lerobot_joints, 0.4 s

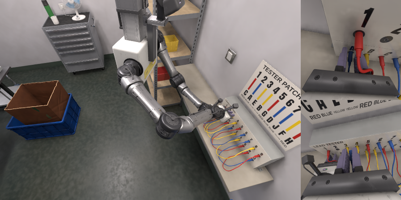R joints 83 36 -104 90 25 -21 -112, 684 -105 226, 73 50 -47, 57 -82 0, 11. L joints 36 -13 -36 53 -50 -73 -98, 663 26 71, 73 50 -46, 57 -82 1, 21. Torso joints 453. Base. Camera 421 -760 1004, -26 58 -77, 92 38 -3
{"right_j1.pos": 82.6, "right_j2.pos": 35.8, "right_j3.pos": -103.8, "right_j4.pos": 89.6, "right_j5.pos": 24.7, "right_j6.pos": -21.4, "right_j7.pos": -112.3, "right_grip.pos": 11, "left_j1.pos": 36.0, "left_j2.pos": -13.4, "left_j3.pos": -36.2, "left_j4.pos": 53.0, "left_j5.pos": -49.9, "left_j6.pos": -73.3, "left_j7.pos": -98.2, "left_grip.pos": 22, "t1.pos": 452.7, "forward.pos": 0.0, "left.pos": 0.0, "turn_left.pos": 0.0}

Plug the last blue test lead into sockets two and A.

{"right_j1.pos": 82.6, "right_j2.pos": 35.8, "right_j3.pos": -103.8, "right_j4.pos": 89.6, "right_j5.pos": 24.7, "right_j6.pos": -21.5, "right_j7.pos": -112.3, "right_grip.pos": 0, "left_j1.pos": 31.5, "left_j2.pos": -12.1, "left_j3.pos": -37.1, "left_j4.pos": 63.4, "left_j5.pos": -50.0, "left_j6.pos": -77.8, "left_j7.pos": -102.7, "left_grip.pos": 22, "t1.pos": 452.7, "forward.pos": 0.1, "left.pos": 0.0, "turn_left.pos": 0.0}
